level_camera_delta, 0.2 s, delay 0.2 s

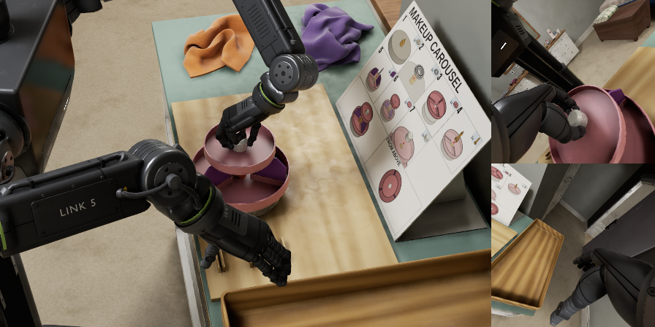R -3 827 651, 0 100 0, 100 0 -8, 81, tips 13 -10 103, 18 89 104, 3 90 105, -11 90 102, -24 88 86. L -13 1059 1135, -1 100 0, 100 1 4, 23, tips 12 -20 104, 20 -56 105, 5 -56 105, -8 -35 47, -18 -35 43. Base. Camera 1205, 0 70 71, 100 0 0

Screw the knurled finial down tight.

R499500500500500500500 L499499501501499500499t500501500i500499500m500499500r501501500l501501501 B500500500
